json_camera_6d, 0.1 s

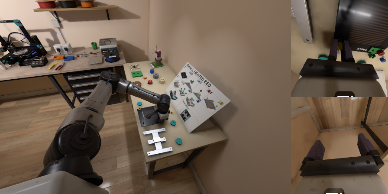R 218 472 269, 0 71 70, -30 -67 68, 94. L 107 154 760, 0 71 71, -26 -68 68, 15. Base. Head 73 45. Camera 1463, 0 -71 -70
{"right": {"position": [0.218, 0.472, 0.269], "rotation": [-0.953, 0.215, -0.215, -0.304, -0.668, 0.679], "gripper": 0.094}, "left": {"position": [0.107, 0.154, 0.760], "rotation": [-0.966, 0.181, -0.185, -0.259, -0.682, 0.684], "gripper": 0.015}, "base": [0.000, 0.000, 0.000], "head": [1.272, 0.780]}

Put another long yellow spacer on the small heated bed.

{"right": {"position": [0.218, 0.473, 0.269], "rotation": [-0.953, 0.215, -0.215, -0.304, -0.668, 0.679], "gripper": 0.094}, "left": {"position": [0.107, 0.154, 0.760], "rotation": [-0.966, 0.181, -0.185, -0.259, -0.683, 0.683], "gripper": 0.030}, "base": [0.000, 0.000, 0.000], "head": [1.271, 0.780]}
